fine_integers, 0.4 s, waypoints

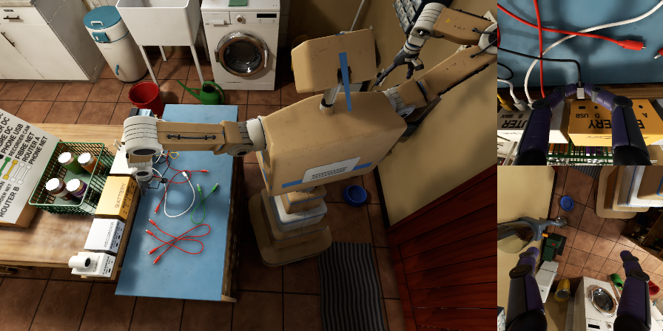R 227 -438 266, 0 0 -100, 0 100 0, 126, tips 0 -74 146, 0 74 147. L 105 693 58, 14 27 -95, -94 33 -4, 9, tips 0 14 145, 0 -12 146. Base. Camera -453 344 1077, 47 -9 -88, -24 -97 -3
22723,-43799,26578,-6,-31403,-55,12610,0,-7439,14612,0,7364,14674,10520,69346,5805,-16642,23289,2064,907,0,1358,14545,0,-1209,14576,0,0,0

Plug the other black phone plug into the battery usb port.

22729,-43817,26579,-8,-31410,-33,12610,0,-7436,14613,0,7360,14675,10827,70556,5360,-16657,23256,2070,0,0,242,14087,0,456,13864,3,-1,1
